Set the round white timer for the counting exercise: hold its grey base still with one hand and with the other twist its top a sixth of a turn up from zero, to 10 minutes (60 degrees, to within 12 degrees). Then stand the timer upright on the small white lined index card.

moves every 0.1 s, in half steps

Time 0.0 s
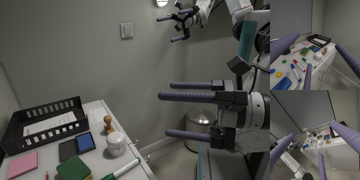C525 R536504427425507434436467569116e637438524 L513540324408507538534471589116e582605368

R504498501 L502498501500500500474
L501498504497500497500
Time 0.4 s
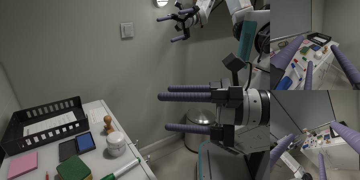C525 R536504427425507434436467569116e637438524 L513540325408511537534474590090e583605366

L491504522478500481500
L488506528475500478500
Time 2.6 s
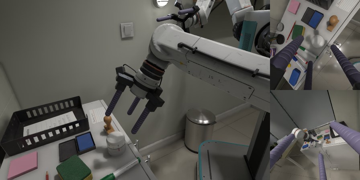C525 R536504427425507434436467569116e637438524 L485568348448586495528522593090e590536287

L476532512495500490500
L479530508496500491500
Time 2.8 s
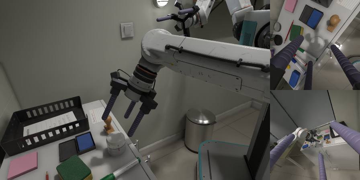C525 R536504427425507434436467569116e637438524 L482572350452587493529523593090e586525287

L490520505498500493500
hold
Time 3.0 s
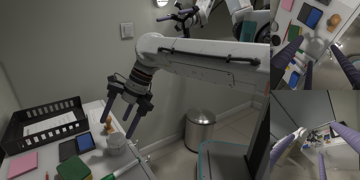C525 R535505427425507434436467569116e637438524 L481574350454589492529523593090e583520289

hold
L502496501
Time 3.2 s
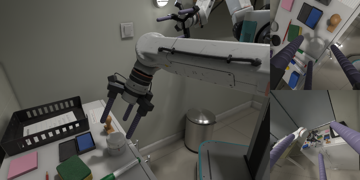C525 R536504427425507434436467569116e637438524 L481574350454588492529523593090e583520289

hold
L500502500501500498500
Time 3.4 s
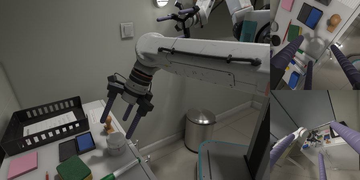C525 R536504427425507434436467569116e637438524 L480574350454589493529523593090e583520289

L496520499500500492500
L492538498501500488500e474476511
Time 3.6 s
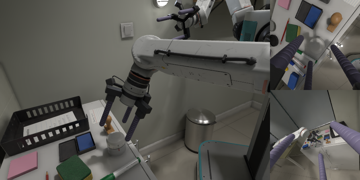C525 R536504427425507434436467569116e637438524 L480576350456590493530522593090e581518289

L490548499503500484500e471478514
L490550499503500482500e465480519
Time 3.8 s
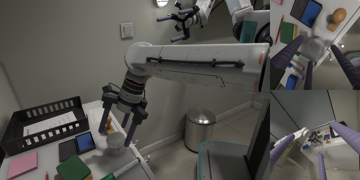C525 R536504427425507434436467569116e637438524 L478583349464593494532519593090e578515291

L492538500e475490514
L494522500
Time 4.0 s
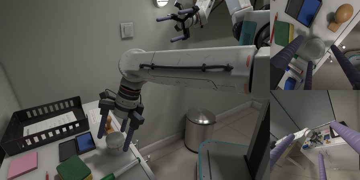C525 R535504427425507434436467569116e637438524 L477587349466594494532517593090e575514292

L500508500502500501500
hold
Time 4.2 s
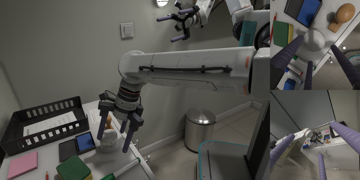C525 R536504427425507434436467569116e637438524 L477588349466594494532517593090e575514293

hold
hold
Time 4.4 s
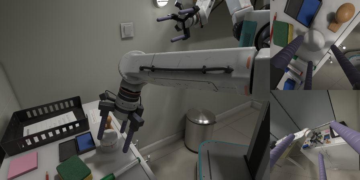C525 R536504427425507434436467569116e637438524 L477588349466594495532517593090e575514293

L487498509
L472496517
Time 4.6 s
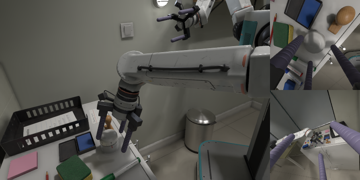C525 R536504427425507434436467569116e637438524 L475588350466594495532517593090e574513293

L470496518
L477498514
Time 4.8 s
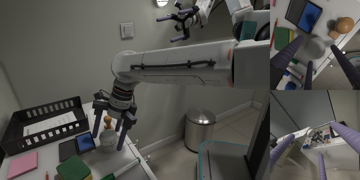C525 R535505427425507434436467569116e637438524 L471588352467594495532517593090e570510296

L490498507
hold
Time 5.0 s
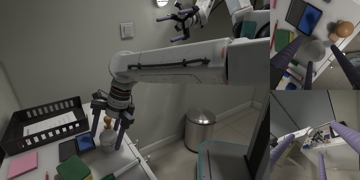C525 R536505427425507434436467569116e637438524 L470588353466594495532517593090e569509297

hold
L502496501
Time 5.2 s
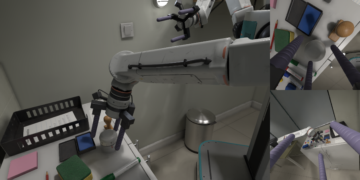C525 R536504427425507434436467569116e637438524 L470588352466594495532517593090e569509297

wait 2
L504496501
L506494502
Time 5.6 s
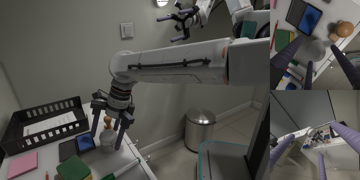C525 R536504427425507434436467569116e637438524 L470588353466594495532517593090e569509297

hold
hold
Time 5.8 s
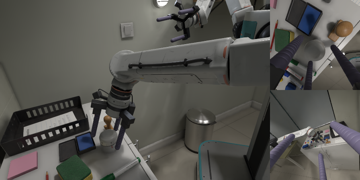C525 R536504427425507434436467569116e637438524 L471588353466594495532517593090e569509297

hold
L501496502500500500462
hold
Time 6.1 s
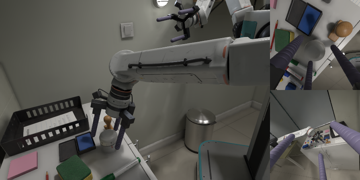C525 R536504427425507434436467569116e637438524 L470588353466594495532517593090e569509297

hold
hold
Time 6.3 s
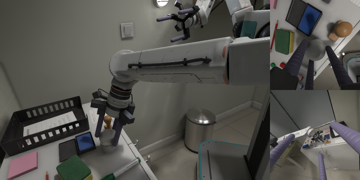C525 R536504427425507434436467569116e637438524 L470588353466594495532517593060e569509297

hold
L502498501
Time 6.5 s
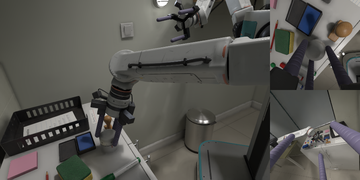C525 R536504427425507434436467569116e637438524 L470588353466594495532517593060e569509297

R499500498499500502496 L504486501
R492506493496500505500e463514504 L503464503
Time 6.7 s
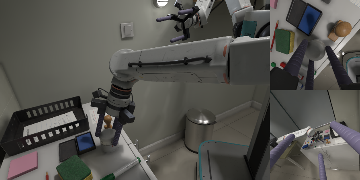C525 R535505426425506434436466569112e637438524 L471586353466594495532517593060e569509297

R481514486495498509492e436524504 L506434508501500498500
R472520481494496515500e415530492 L512412516504498493500
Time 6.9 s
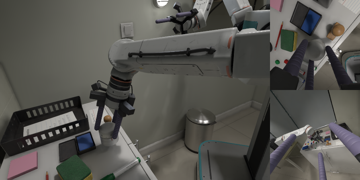C525 R533506425426504433436466569108e631441524 L471578353467594496532515593060e569508297

R501500504500500500496 L501496504500500500500
hold
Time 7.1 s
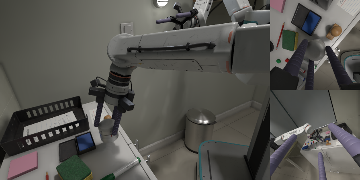C525 R533506425426504433436466569104e631441524 L471581353468595495532516593060e569507297

L501522496
R503496505
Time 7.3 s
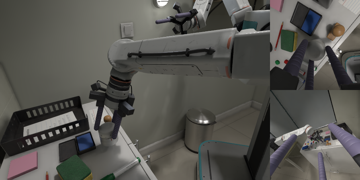C525 R533506425426504433436466569104e631441524 L471581353467594495532516593060e569508297

hold
hold
E493499
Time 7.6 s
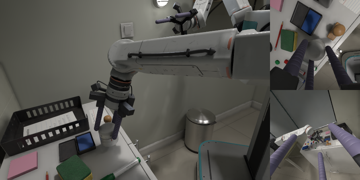C525 R533506425426504433436466569104e631441525 L471581353467594495532516593060e570508297

E474498
E446495
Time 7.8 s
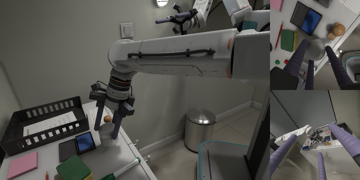C525 R533506425426504433436466569104e631441525 L471581353467594495532516593060e569508297

E416493
E388490
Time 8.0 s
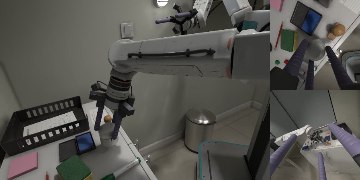C525 R533506425426504433436466569104e631441525 L471581353467594495532516593060e569508297

E365488
E349487
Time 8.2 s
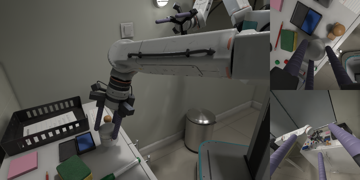C525 R533506425426504433436466569104e631441525 L471581353467594495532516593060e569508297

L503494504 E341486
E341486
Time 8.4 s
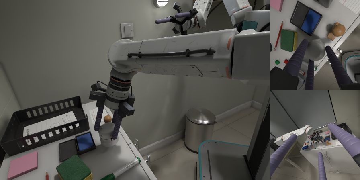C525 R533506425426504433436466569104e631441525 L471581353467594495532516593060e569508297

E349487
R504498505 E365489
